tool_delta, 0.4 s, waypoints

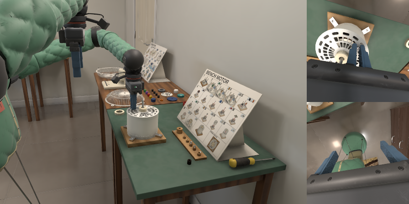R -224 171 732, 0 100 0, 22 0 -98, 110. L -78 402 1009, 0 100 0, -32 0 95, 8. Camera 540, 1 35 94, 100 -3 0

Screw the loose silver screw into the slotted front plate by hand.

R500500500500500500500 L499501499500500605492
